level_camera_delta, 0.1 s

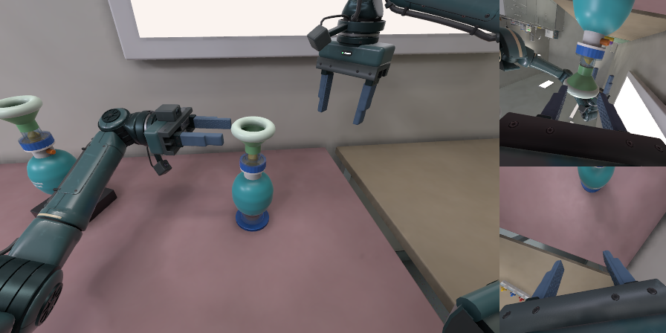R 177 183 431, 1 100 0, -66 1 75, 68. L -53 204 386, 98 -5 -17, 17 0 99, 52. Base. Camera 431, 0 59 80, 100 0 0

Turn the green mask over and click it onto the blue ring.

R500500500 L508465498502500510500
